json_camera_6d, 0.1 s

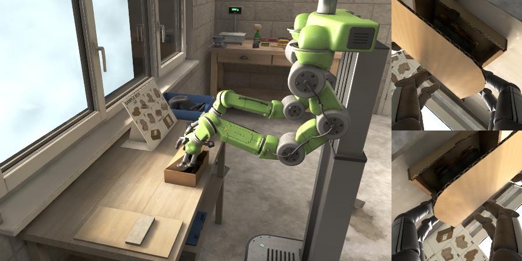R -10 43 1521, -61 75 24, -55 -19 -82, 71, tips 19 -43 147, 18 44 146, -18 44 147, -18 -43 147. L -59 112 1375, -45 53 72, 10 83 -55, 71, tips 18 43 146, 18 -44 147, -18 -43 146, -18 43 146. Base. Camera 822, 0 -90 -43
{"right": {"position": [-0.010, 0.043, 1.521], "rotation": [0.570, 0.629, -0.529, -0.547, -0.190, -0.815], "gripper": 0.071, "thumb": [0.019, -0.043, 0.147], "index": [0.018, 0.044, 0.146], "middle": [-0.018, 0.044, 0.147], "ring": [-0.018, -0.043, 0.147]}, "left": {"position": [-0.059, 0.112, 1.375], "rotation": [0.886, 0.176, 0.430, 0.101, 0.831, -0.547], "gripper": 0.071, "thumb": [0.018, 0.043, 0.146], "index": [0.018, -0.044, 0.147], "middle": [-0.018, -0.043, 0.146], "ring": [-0.018, 0.043, 0.146]}, "base": [0.000, 0.000, 0.000]}

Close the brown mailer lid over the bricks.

{"right": {"position": [-0.010, 0.025, 1.519], "rotation": [0.587, 0.630, -0.509, -0.542, -0.162, -0.825], "gripper": 0.068, "thumb": [0.019, -0.042, 0.147], "index": [0.018, 0.043, 0.146], "middle": [-0.018, 0.044, 0.147], "ring": [-0.018, -0.043, 0.147]}, "left": {"position": [-0.067, 0.108, 1.375], "rotation": [0.926, 0.224, 0.304, 0.028, 0.763, -0.646], "gripper": 0.068, "thumb": [0.019, 0.041, 0.146], "index": [0.018, -0.043, 0.147], "middle": [-0.018, -0.043, 0.146], "ring": [-0.018, 0.043, 0.146]}, "base": [0.000, 0.000, 0.000]}
